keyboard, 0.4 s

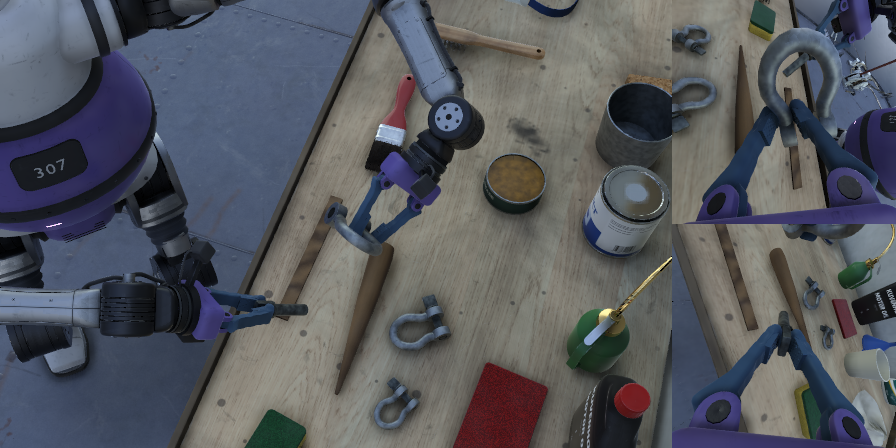R -86 1166 533, 77 58 27, 54 -37 -75, 8. L 69 1144 650, -61 55 -57, -75 -63 20, 16. Camera 1273, 2 86 50, 100 -2 0

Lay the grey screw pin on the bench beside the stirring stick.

R> d8 f40 s13 i19 e8 j6 x8 L> x16
